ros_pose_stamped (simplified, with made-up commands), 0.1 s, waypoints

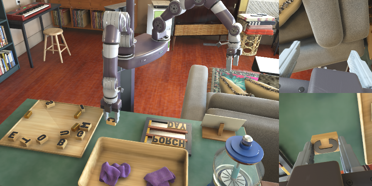R 249 -481 104, -3 4 -100, -93 -37 2, 49. L 569 234 258, 16 0 -99, 0 -100 0, 94. Base. Camera 974 -1157 895, -53 66 -54, 77 64 3
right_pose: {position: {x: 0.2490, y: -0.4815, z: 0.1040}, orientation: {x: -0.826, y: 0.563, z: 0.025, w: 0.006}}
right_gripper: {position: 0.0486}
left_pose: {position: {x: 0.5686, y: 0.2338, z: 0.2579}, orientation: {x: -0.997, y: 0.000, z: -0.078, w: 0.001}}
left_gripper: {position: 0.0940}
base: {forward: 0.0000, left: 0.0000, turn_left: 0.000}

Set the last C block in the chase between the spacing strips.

right_pose: {position: {x: 0.3109, y: -0.4545, z: 0.1037}, orientation: {x: -0.902, y: 0.430, z: 0.025, w: 0.016}}
right_gripper: {position: 0.0396}
left_pose: {position: {x: 0.5687, y: 0.2339, z: 0.2577}, orientation: {x: -0.998, y: 0.000, z: -0.070, w: 0.002}}
